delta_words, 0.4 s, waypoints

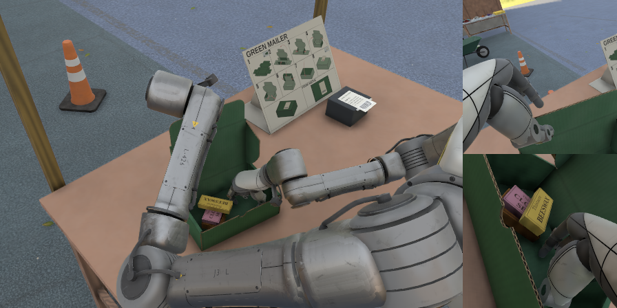R 44 920 797, 4 99 13, -94 -1 35, 36, tips 13 13 133, 16 84 135, 7 47 79, -11 44 71. L -97 607 823, 31 90 32, 51 13 -85, 18, tips 15 -27 135, 16 -75 136, 7 -47 80, -11 -44 71. Base. Camera 938, 0 67 74, 100 0 0

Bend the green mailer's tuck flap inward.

R right 2 down 12 away 1 tipright 1 open 1t500501500i501504501m500500500r500500500 L left 8 down 34 away 12 tipaway 0 close 9t501494500i500506500m500500500r500500500 B500500500
